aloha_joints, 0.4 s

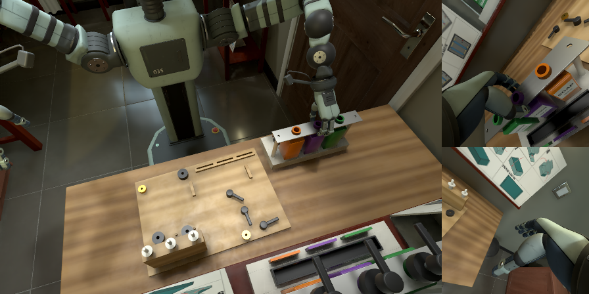R joints 170 36 40 88 77 -27 -37, 475 -329 1138, 1 1 -100, 96 -29 0, 81, tips 13 -10 103, 18 89 104, 3 90 105, -11 90 102. L joints 148 69 49 108 69 1 -53, 492 380 932, 0 2 -100, -100 -4 0, 38, tips 12 -14 104, 20 -65 105, 5 -66 105, -8 -36 48. Torso joints 597. Base. Camera 852 -3 1536, -52 12 -84, 28 96 -3
[2.585, 1.202, 0.852, 1.884, 1.202, 0.020, -0.920, 0.48, 0.012, -0.014, 0.104, 0.020, -0.065, 0.105, 0.005, -0.066, 0.105, -0.008, -0.036, 0.048, 2.963, 0.632, 0.694, 1.543, 1.351, -0.471, -0.647, 1.00, 0.013, -0.010, 0.103, 0.018, 0.089, 0.104, 0.003, 0.090, 0.105, -0.011, 0.090, 0.102, 0.597, 0.000, 0.000, 0.000]

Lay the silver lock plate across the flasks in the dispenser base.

[2.564, 1.222, 0.838, 1.906, 1.172, 0.050, -0.918, 0.48, 0.013, -0.013, 0.104, 0.020, -0.066, 0.105, 0.005, -0.067, 0.105, -0.008, -0.036, 0.048, 2.961, 0.631, 0.694, 1.542, 1.350, -0.471, -0.647, 1.00, 0.013, -0.010, 0.103, 0.018, 0.089, 0.104, 0.003, 0.090, 0.105, -0.011, 0.090, 0.102, 0.597, 0.000, 0.000, 0.000]
